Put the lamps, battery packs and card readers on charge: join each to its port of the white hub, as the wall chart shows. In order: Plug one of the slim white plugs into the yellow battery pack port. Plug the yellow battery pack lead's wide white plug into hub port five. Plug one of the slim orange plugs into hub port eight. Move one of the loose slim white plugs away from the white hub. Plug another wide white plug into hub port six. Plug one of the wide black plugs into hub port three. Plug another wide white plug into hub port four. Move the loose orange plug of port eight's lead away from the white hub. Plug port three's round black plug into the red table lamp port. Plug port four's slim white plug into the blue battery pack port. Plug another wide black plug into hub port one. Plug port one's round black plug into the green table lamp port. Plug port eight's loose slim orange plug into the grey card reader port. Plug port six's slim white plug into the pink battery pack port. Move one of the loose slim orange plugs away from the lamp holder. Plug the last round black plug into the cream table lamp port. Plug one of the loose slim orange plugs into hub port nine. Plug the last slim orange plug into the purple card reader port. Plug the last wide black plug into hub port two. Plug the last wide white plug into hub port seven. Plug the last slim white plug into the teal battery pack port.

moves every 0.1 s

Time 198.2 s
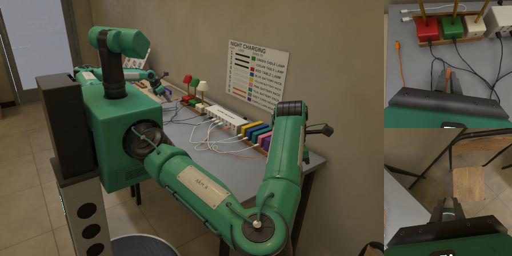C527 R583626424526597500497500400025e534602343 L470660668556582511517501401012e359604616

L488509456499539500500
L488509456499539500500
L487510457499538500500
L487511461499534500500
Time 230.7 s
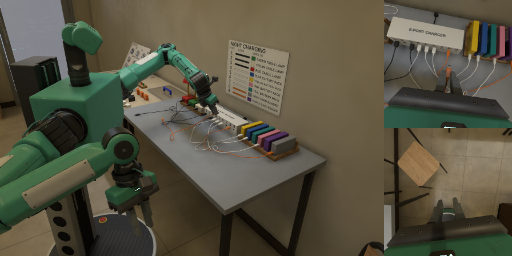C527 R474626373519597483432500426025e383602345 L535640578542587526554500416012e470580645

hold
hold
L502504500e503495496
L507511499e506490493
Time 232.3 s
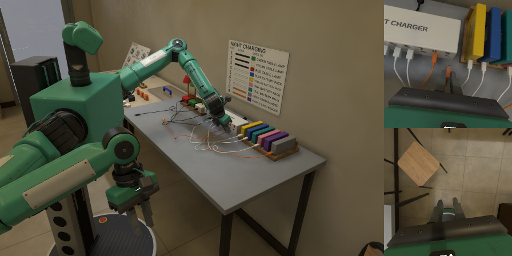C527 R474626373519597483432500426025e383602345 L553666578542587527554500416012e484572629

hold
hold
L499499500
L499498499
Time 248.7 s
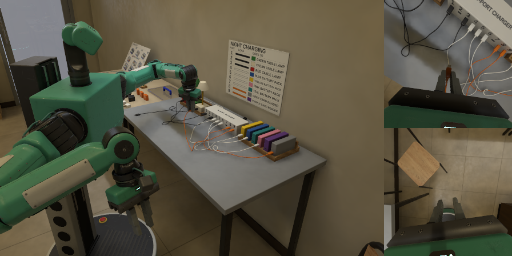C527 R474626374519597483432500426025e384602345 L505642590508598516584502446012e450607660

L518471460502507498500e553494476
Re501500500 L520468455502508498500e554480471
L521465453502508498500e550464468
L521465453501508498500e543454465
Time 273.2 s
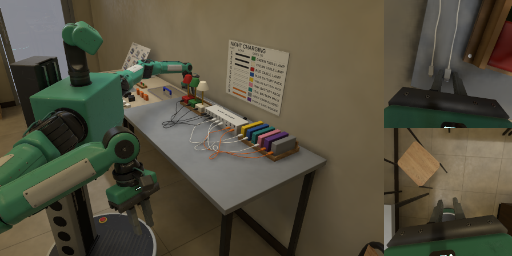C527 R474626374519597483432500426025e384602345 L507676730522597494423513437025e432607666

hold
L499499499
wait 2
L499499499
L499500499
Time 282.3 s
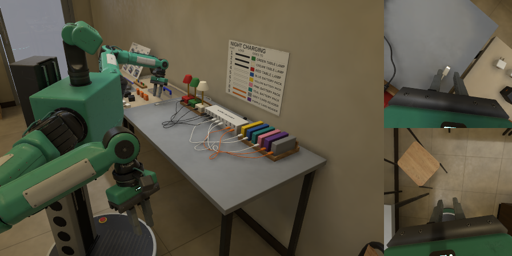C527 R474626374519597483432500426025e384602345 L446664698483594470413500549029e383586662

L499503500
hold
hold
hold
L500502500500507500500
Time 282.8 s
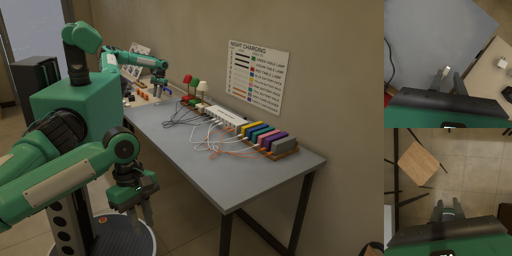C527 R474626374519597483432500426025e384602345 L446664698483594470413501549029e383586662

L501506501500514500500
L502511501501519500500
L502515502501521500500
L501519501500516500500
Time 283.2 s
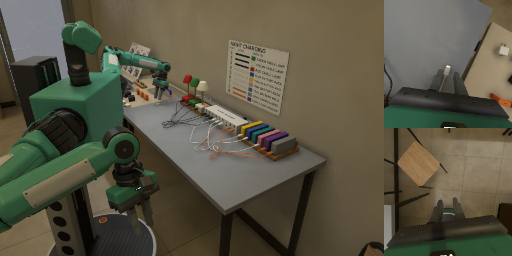C527 R474626374519597483432500426025e384602345 L447669699477594475428500569029e386587664

L501521500500508500500
L500518500
L499512500
L499506500500500500500
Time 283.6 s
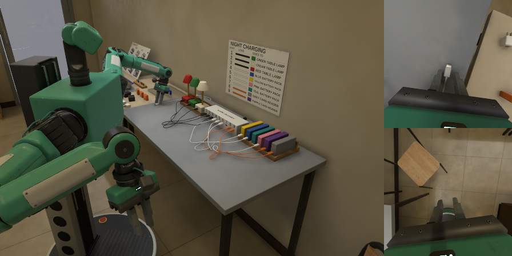C527 R474626374519597483432500426025e384602345 L448676699475594477433500574029e389589665

L499503499
hold
hold
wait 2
L499500498500500500494
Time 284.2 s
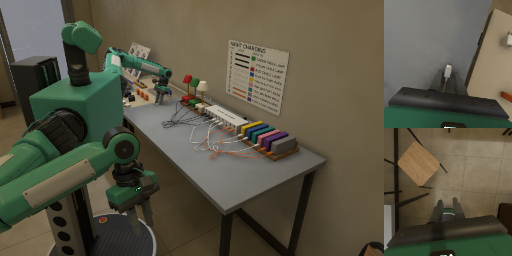C527 R474626374519597483432500426025e384602345 L448677699475594477433500574029e389589665

L500500498500500500471
hold
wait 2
L498499499
L498494499500498500500
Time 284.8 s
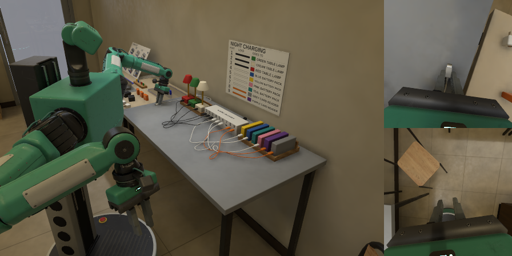C527 R474626374519597483432500426025e384602345 L448677699475594477433500574015e389589665

L497488499500494500500
L494482497500486500500
L491479495500479500500
L489480494500475500500
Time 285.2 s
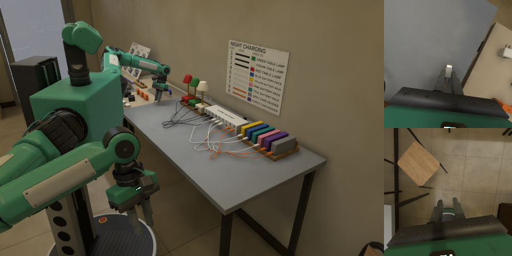C527 R474626374519597483432500426025e384602345 L446671698479594473420500561015e385587663

L490484494500477500500
L493490496500483500500
L496495498500491500500
L498498499
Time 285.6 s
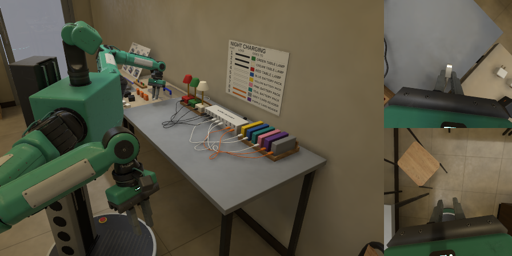C527 R474626374519597483432500426025e384602345 L443666696486594468408500539015e379585661

hold
hold
hold
hold
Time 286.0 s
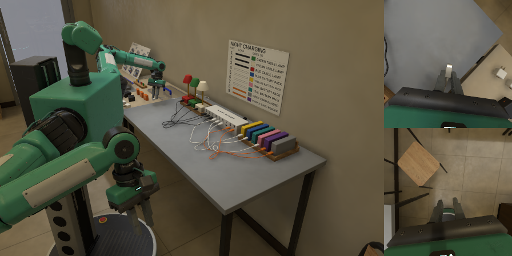C527 R474626374519597483432500426025e384602345 L443666696486594468408500539015e379585661

hold
L500499499
L501499499 B500500501
L503499499 B500499503
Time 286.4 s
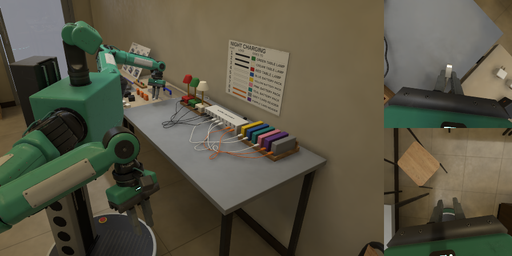C527 R474626374519597483432500426025e384602345 L443666696486594468408500539015e379585661

L505499500 B501499504
L506499499500501500500 B501499506
L508499499500502500500 B501499507
L509499499 B501498508
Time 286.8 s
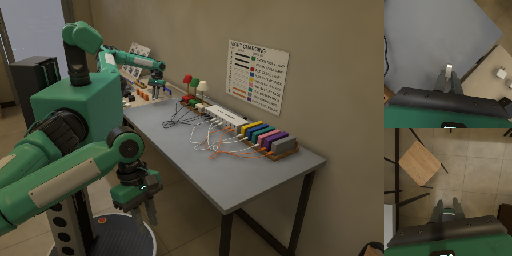C527 R477626375519597483434500425025e387602344 L443666696486594468408500538015e379585661

L511499498501502500500 B501497509
L513499498501502500500 B501497511
L515499497500503499500 B501497513
L516499498500503499500 B501497514
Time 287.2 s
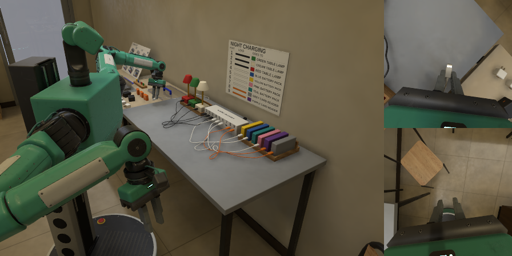C527 R481626376520597484436500423025e392602343 L443666696487594469408500538015e378586661

L517499498500503500500 B502497515
L518499498500503500500 B502497516
L521500497500503500500 B502496517
L522499497500504500500 B502496518
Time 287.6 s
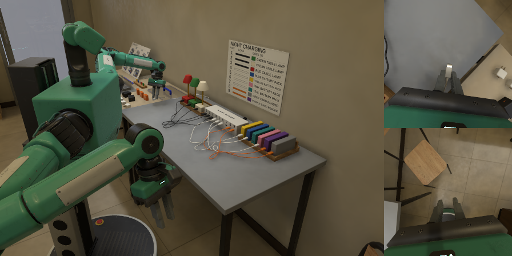C527 R488626380520597485440500420025e400602342 L443666696487594468408500538015e377588661

L522498496500504500500 B502496519
L523499497500504500500 B502495520
L525500497500504500500 B503495521
L527499496500504500500 B503495522
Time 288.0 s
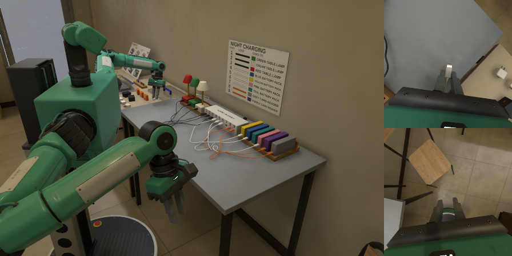C527 R495626384521597486444500417025e410602341 L443666696486594468408500539015e377591662

L527499496500504499500 B503495522
L527499496500505499500 B502495523
L528499496501505500500 B503495524
L529499496501505500500 B503494525
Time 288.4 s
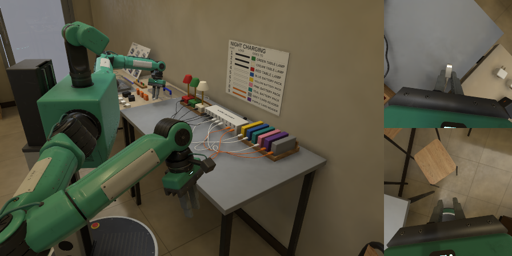C527 R504626389522597487450500413025e422602341 L443666696487594469408500539015e376594661

L530500496500505500500 B503494525
L531499495500505500500 B503494525
L530499495500505500500 B503494525
L531499496500505500500 B503494526
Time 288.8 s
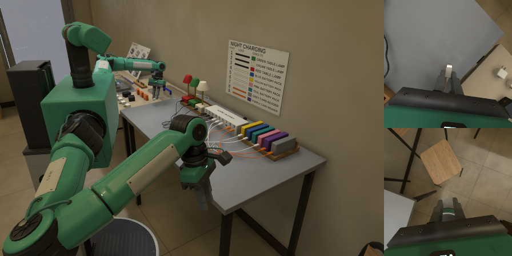C527 R514626395523597489456500410025e435602341 L444666696487594468408500539015e375598661

L531499496500505500500 B503495526
L531499495500505499500 B503494526
L531500495500505499500 B503494526
L531499495501505500500 B503494526
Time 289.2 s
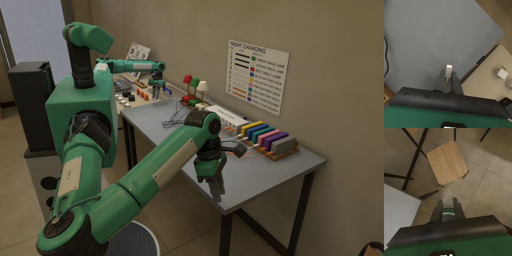C527 R523626403524597491463500407025e449602343 L443666696487594468408500538015e375603660

L531499495501505500500 B503495526
L531499496500505500500 B503494525
L530499496500505500500 B503494525
L530499495500505500500 B503494525
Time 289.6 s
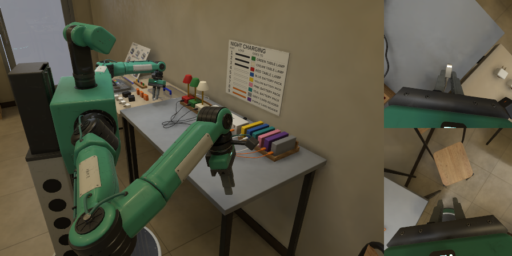C527 R531626411524597492470500405025e462602346 L444666696487594468408500538015e375607658

L529499496500505500500 B503495525
L528499496500505500500 B503495524
L527499496500505500500 B503495523
L527499496500505500500 B502495522
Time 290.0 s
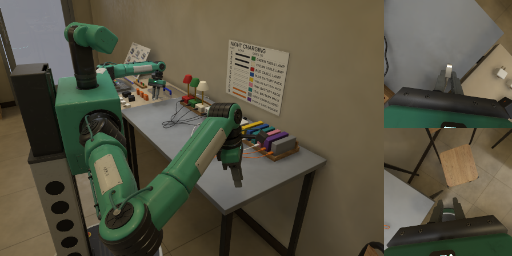C527 R539626419525597494477500403025e474602349 L443666696486594468408500539015e376611657

L526499496500504500500 B502495522
L525499496501504499500e523503503 B502495521
L524499496501504499500e522501503 B503495520
L523499496500504500500 B502496519
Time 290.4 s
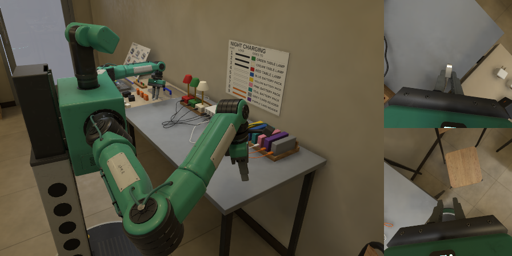C527 R545626426525597496483500401025e484602353 L443666696487594469408500539015e377612655

L521499497500503500500 B502496518
L519499497500503500500 B502496517
L518499497500503500500 B502496516
L518499497500503500500 B502497515
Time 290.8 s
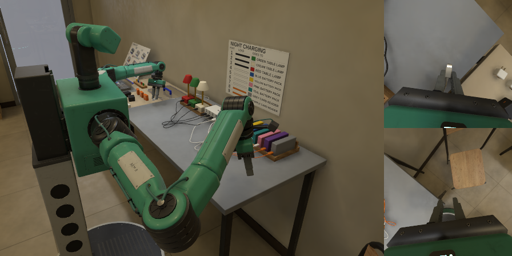C527 R549626433525597497488500401025e492602356 L443666696487594468408500538015e378613653

L516499497500503500500 B502497514
L514499498500503500500 B501497512
L513500498 B501498510
L511499498501502500500 B501498509
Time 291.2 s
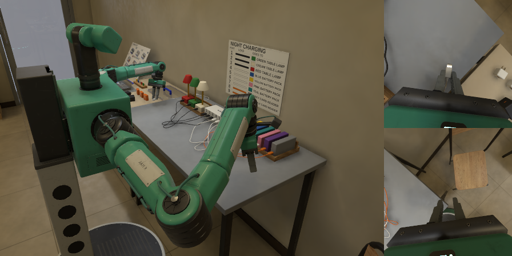C527 R552626437525597498492500400025e498602359 L443666696486594468408500539015e380614652

L509499498 B501498509
L508499499500501500500 B501498507
L506498499500501499500 B501499505
L504499499 B500499504
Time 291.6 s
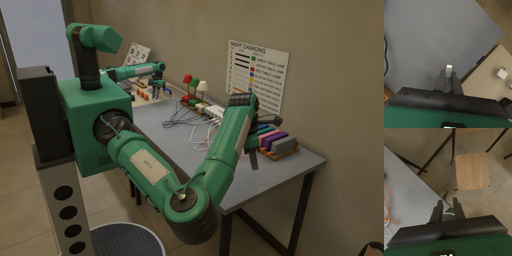C527 R554626440526597499494500400025e501602361 L443666696487594468408500538015e380615652

L502499499
B500500502
hold
L500500499
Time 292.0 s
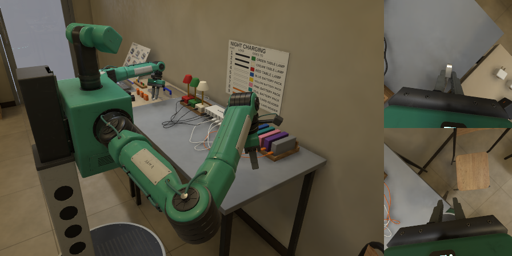C527 R554626441526597499494500400025e502602361 L443666696487594469407500538015e380615651

hold
hold
hold
L492494495500501500500
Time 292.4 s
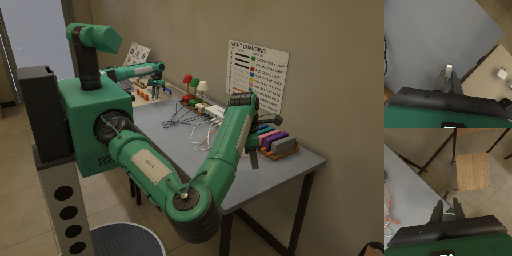C527 R554626441526597499494500400025e502602361 L443666696487594469408500538015e380615651

L484489490500502500500
L474482485500503500500
L468478481500504500500
L463475479500505500500
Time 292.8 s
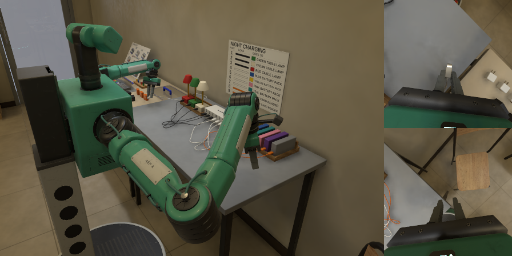C527 R554626441526597499494500400025e502602361 L434660691486594470409500542015e367612650

L462474478500505500500
L465472476501503499500
L472470475502501499500
L483467473503498498500
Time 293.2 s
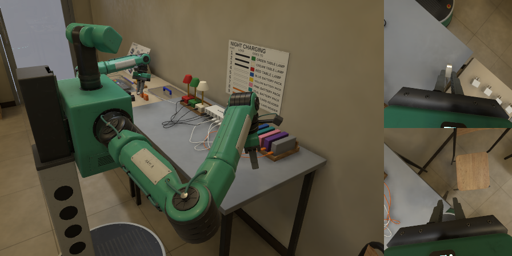C527 R554626441526597499494500400025e502602361 L419649682486595473411500546015e349607646

L493464472504494498500
L502462471506491497500
L507461471508489497500
L510460470508489497500
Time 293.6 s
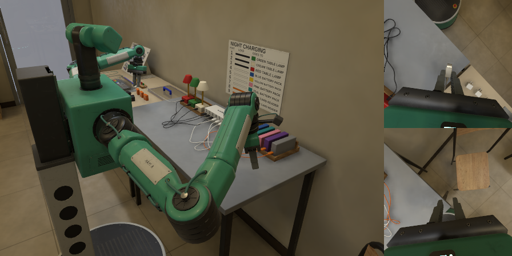C527 R554626441526597499494500400025e502602361 L419634671492598480407500536015e341604643

L509461471508489498500
L507470478506491498500
L505479484504494499500
Re500500500 L503485489502496499500e501494501
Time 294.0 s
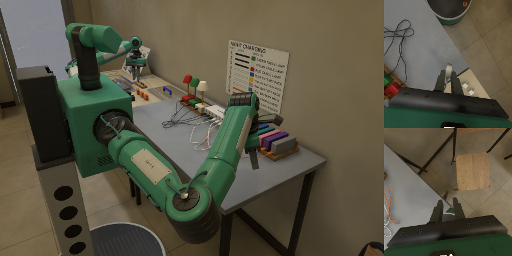C527 R554626441526597499494500400025e503602361 L422622661497599489403500524015e340603643

L503486489503496499500e502492500
Re500500500 L503484489503495499500e500490500
L503484488503496499500e501491499
Re501500500 L504483488503496499500e502489500
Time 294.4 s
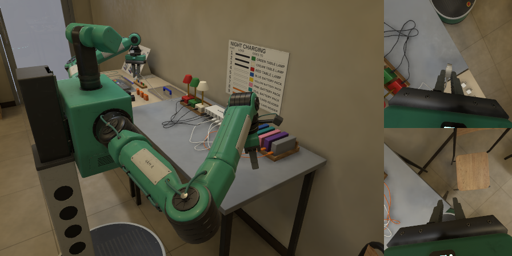C527 R554626441526597499494500400025e502602361 L423616657499600492402500518015e340599642

L504482487504495500500e503488500
L503483487504495500500e503488500
L503483487504496499500e502486499
L503481486504495499500e502484499
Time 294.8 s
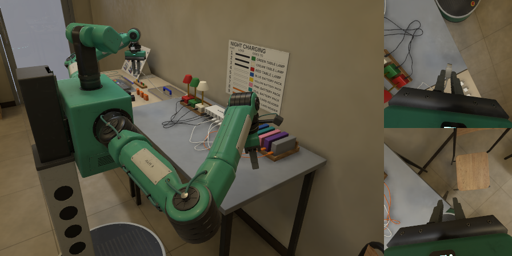C527 R554626441526597499494500400025e502602361 L424609652500600498401500511015e341594642

L504478485504494500500e504482500
L503482487503495500500e505484500
L502489492502497500500e502491500
Le501497500
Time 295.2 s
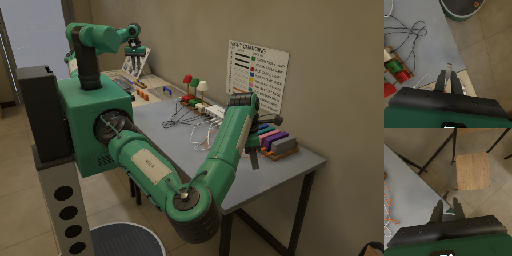C527 R554626441526597499494500400025e502602361 L426602647500600503400500505015e342589642

L499498499
hold
hold
hold
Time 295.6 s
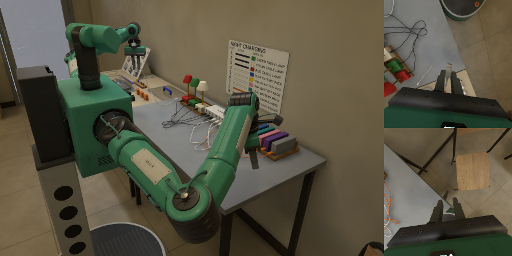C527 R554626441526597499494500400025e502602361 L426602647500600503400500504015e342588642

hold
hold
L498500499
hold
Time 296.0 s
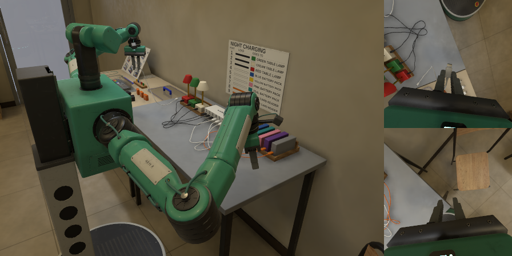C527 R554626441526597499494500400025e502602361 L426602647500600503400500504015e342589642

hold
hold
hold
L502498495500496500500
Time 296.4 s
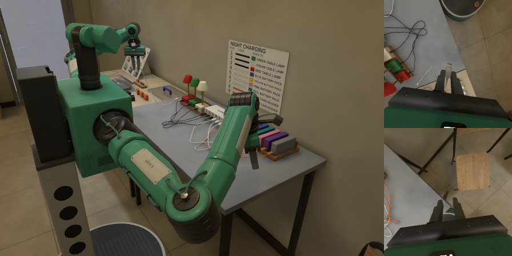C527 R554626441526597499494500400025e502602361 L426602647500600503400500504015e342589642

L506496490499491500500
L512492482498484500500
L518489475497477499500e512478501
L522487468497471498500e515473500
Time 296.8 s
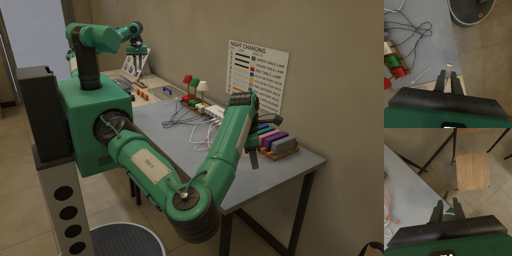C527 R554626441526597499494500400025e502602361 L430599640500600500402500482015e346583643

L525486464496467498500e517472500
L526486463495465498500e518472499
L527486463495465497500e518471497
L528487463496465496500
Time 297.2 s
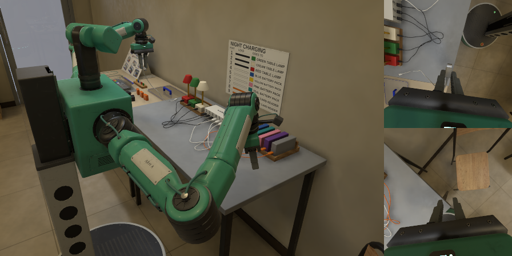C527 R554626441526597499494500400025e502602361 L441594625503600495421500438015e352571642

L529490464497467496500
L532498466498471496500
L535507468498475496500
L539517470498480496500e532485501
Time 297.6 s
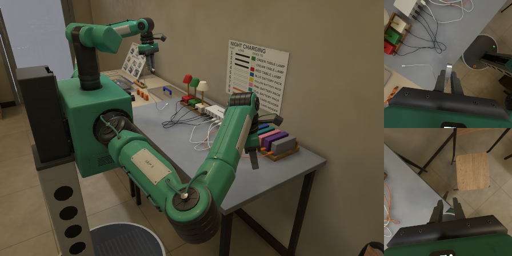C527 R554626441526597499494500400025e502602361 L454593610510599495454500411015e362561640

L541524471498483496500e537486501
L542529472499486497500e541484499
L542530473499487497500e543482495
L543530473499487496500e546484493
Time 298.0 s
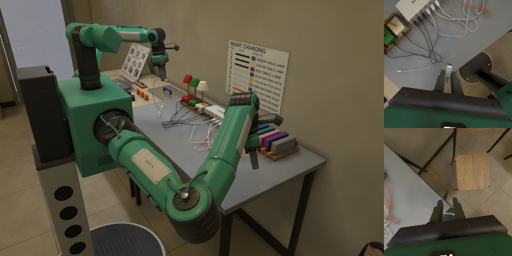C527 R554626441526597499494500400025e502602361 L471604598515599496475500403015e378554639

L544530473500487496500e549485492
L544531476500487496500e552487490
L545531480500486495500e552490488
L547531487500484495500e552494486
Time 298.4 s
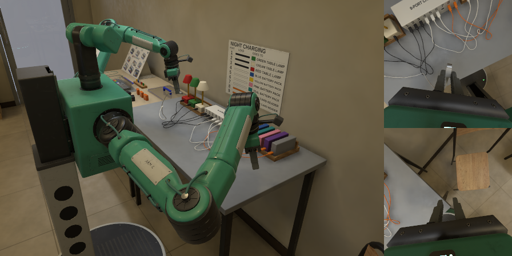C527 R555626441526597499494500400025e502602361 L490617587520598499495500400015e399548634

L549530493500484494500e551498485
L551530498500483494500e551501484
L551530501501482494500
L551531503502482494500
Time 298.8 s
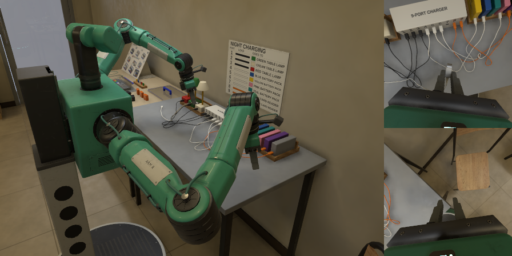C527 R555626441526597499494500400025e502602361 L511630584526597505520500402015e420547626

L549532505502482494500
L546535506502484494500e547525488
L540539508502485496500e543531491
L534543510501487497500e539533492
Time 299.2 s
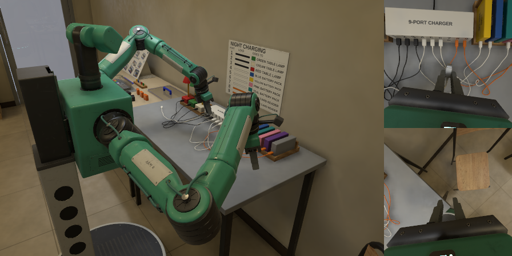C527 R555626441526597499494500400025e502602361 L530645586529595513543500410015e439556620

L530543511501490498500e532540498
L524539511501493498500e525540501
L518534511500495499500e520533499
L513523509e514521497
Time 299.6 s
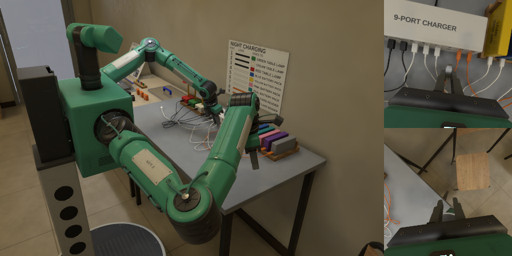C527 R555626441525597499494500400025e502602361 L541662589529594517553499415015e450570618

L508514506
L503507504
L501503502
hold
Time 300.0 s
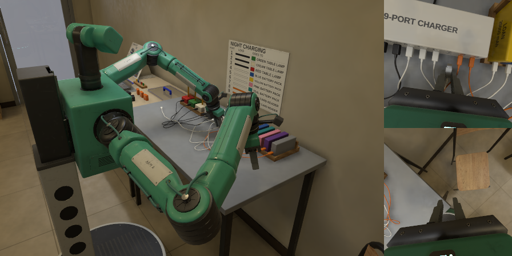C527 R554626441526597499494500400025e502602361 L544666591529594517553499415015e452573618

L499499500
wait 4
L499499501
hold
L498499501
